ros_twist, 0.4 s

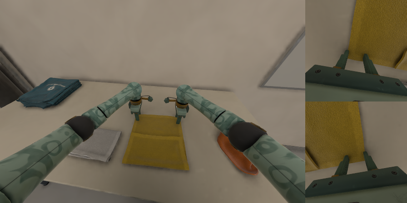R 611 -97 836, 0 1 -100, 100 4 0, 44. L 606 160 835, 0 -1 -100, -100 -4 0, 44. Base. Head 7 40. Camera 166 10 1341, 76 9 -64, 12 -99 0

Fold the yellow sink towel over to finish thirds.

right_twist: {linear: {x: -0.010, y: -0.001, z: 0.000}, angular: {x: 0.00, y: 0.00, z: 0.00}}
right_gripper: {position: 0.029}
left_twist: {linear: {x: -0.010, y: 0.001, z: 0.000}, angular: {x: 0.00, y: 0.00, z: 0.00}}
left_gripper: {position: 0.036}
cmd_vel: {linear: {x: 0.000, y: 0.000}, angular: {z: 0.000}}
head: {pan: 0.00, tilt: 0.00}
